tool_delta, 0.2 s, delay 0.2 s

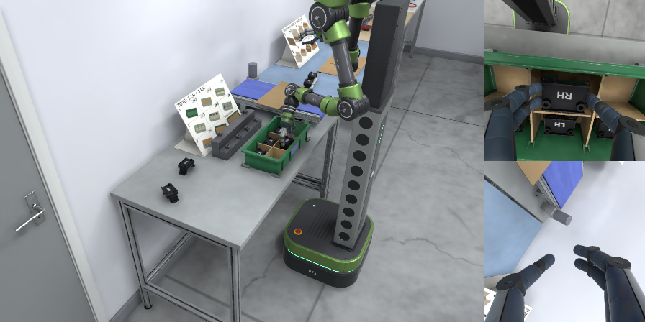R 361 837 2431, -87 47 15, -49 -76 -42, 28, tips 0 -23 146, 12 22 146, -12 22 146. L 209 1080 1697, 1 100 0, -49 1 -87, 65, tips 0 41 145, 12 -41 147, -12 -41 147. Base. Camera 2032, -1 58 81, 100 1 0

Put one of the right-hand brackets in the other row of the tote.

R500500500500500500501t500500500i500500500m500500500 L499500528500500500485t500486498i500512499m500512499 B500500500
